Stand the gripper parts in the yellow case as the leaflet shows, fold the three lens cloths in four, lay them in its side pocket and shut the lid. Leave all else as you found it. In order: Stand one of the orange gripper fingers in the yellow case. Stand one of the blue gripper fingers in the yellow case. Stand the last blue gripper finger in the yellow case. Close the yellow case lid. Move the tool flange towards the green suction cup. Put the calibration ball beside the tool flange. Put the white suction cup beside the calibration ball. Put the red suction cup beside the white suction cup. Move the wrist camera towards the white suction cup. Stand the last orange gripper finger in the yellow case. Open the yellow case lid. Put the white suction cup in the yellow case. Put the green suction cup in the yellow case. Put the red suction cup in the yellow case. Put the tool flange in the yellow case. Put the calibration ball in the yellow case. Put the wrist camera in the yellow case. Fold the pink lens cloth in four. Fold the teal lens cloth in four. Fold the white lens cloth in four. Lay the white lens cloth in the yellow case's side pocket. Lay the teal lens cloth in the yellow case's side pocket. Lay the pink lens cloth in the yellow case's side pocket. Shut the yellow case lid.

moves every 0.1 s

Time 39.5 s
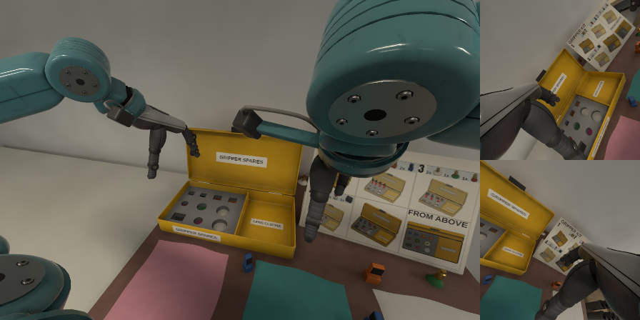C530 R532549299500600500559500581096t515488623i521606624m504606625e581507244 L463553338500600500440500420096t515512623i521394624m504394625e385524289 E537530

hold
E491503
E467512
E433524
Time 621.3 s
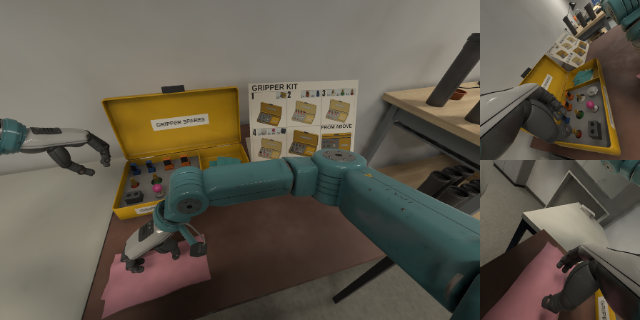C541 R453611289499600500404499471061t515509624i522584626m504585625e547564311 L411577330511598514437517425021t515471624i521435626m504436625e373539238 E486541

R500508499
R500510499
R500509500
R499509500
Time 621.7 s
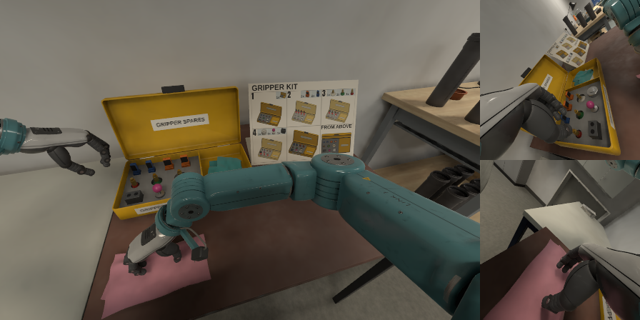C541 R453615289499600500404499471061t515509624i522584626m504585625e547566310 L411577330511598514437517425021t515471624i521435626m504436625e373539238 E486541

R499509500
hold
hold
R500500500
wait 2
R500502500
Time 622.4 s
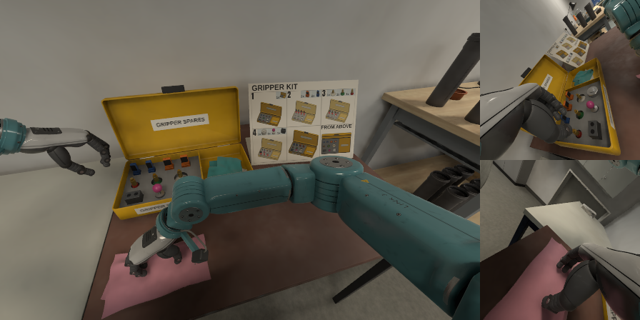C541 R453617288499600500404499471061t515509624i522584626m504585625e547567309 L411577330511598514437517425021t515471624i521435626m504436625e373539238 E486541

R500503500
R500503500
R500503500
R500503500
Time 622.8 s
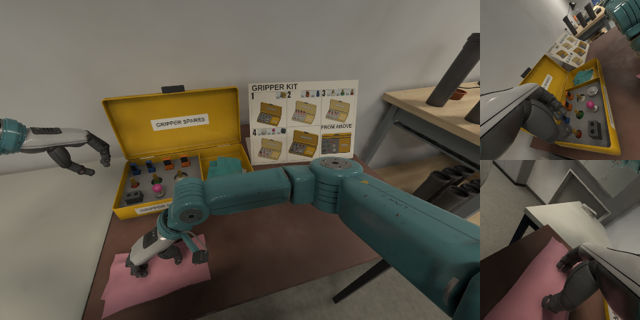C541 R453618289499600500404499471061t515509624i522584626m504585625e547568309 L411577330511598514437517425021t515471624i521435626m504436625e373539238 E486541

R500503500t500505500i499498500m500497500
R501503500t500507500i499495500m500495500
R501504500m500495500
R500504500499500500500i500495500m500495500
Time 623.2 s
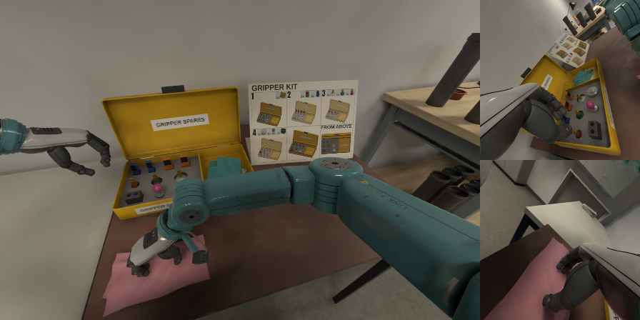C541 R453618289499600500404499471054t515511624i521581626m504581625e546568309 L411577330511598514437517425021t515471624i521435626m504436625e373539238 E486541

Rt500505500i500495500m500495500
Ri500495500m500495500
Ri500494500m500495500
Rt501505500i500494500m500495500
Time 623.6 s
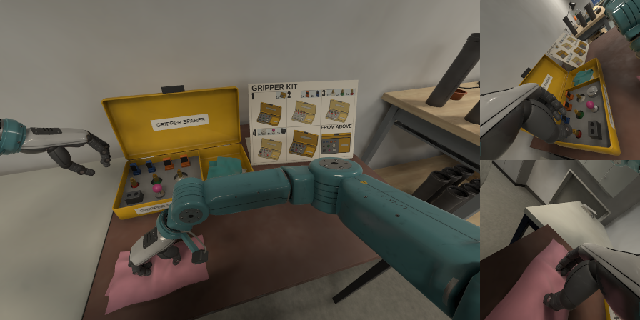C541 R453618289499600500404499471047t515513624i521575626m504575625e546568309 L411577330511598514437517425021t515471624i521435626m504436625e373539238 E486541

Ri500494500m500495500
Rt500505500i500494500m500495500
R501504500t500505500i500494500m500495500
Rt500505500i500494500m500495500
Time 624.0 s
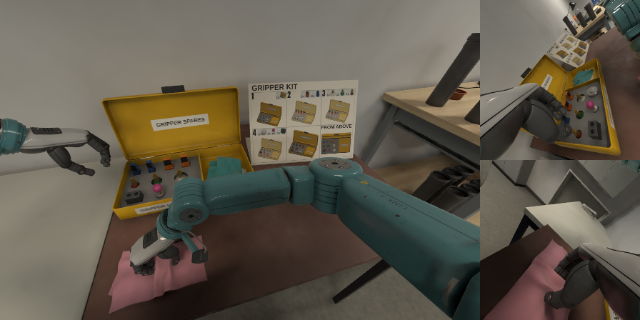C541 R453618289499600500404499471037t515516624i521568626m504569625e546568309 L411577330511598514437517425021t515471624i521435626m504436625e373539238 E486541

Rt500505500i500493499m500495500
Rt501505500i500493499m500495500
Rt501506500i500494500m500495500
Rm500495500
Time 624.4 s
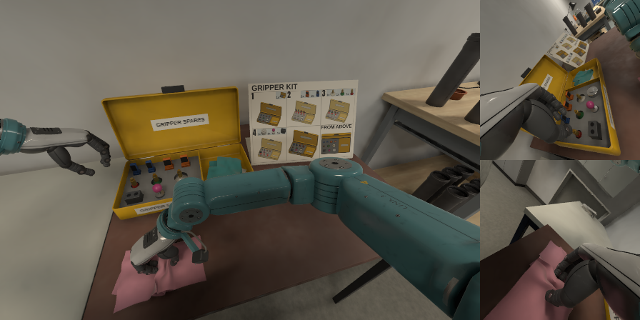C541 R453618289499600500404499471027t515520624i521561625m504562625e546568309 L411577330511598514437517425021t515471624i521435626m504436625e373539238 E486541

Rt500506500i500495500m500495500
Rt500506500i500494500m500495500
Rt500506500i500494500m500495500
Rt500507500i500494500m500495500
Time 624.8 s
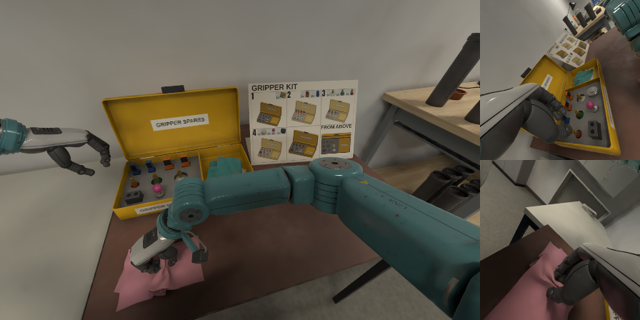C541 R453618289499600500404499471016t515525625i521555626m504556625e546568309 L411577330511598514437517425021t515471624i521435626m504436625e373539238 E486541

R501503500t500507500i500494499m500495500
R501504500t500507500i500493498m500495500
Rt501507500m500494500
Rt501503499i500498499m500497499
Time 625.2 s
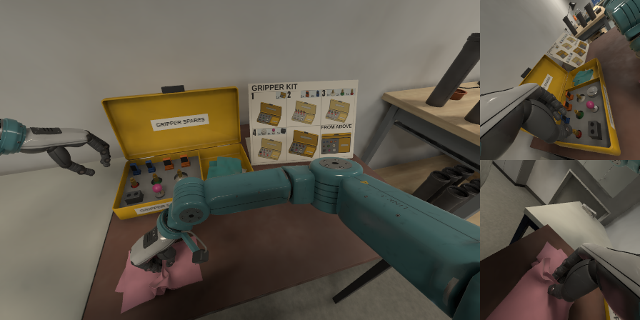C541 R453618289499600500404499471006t514529625i521550625m504551626e546568309 L411577330511598514437517425021t515471624i521435626m504436625e373539238 E486541

Rt502517495i499490496m500495497
Rt503530489i498481492m501491495
Rt505538483i497475487m501488493
hold
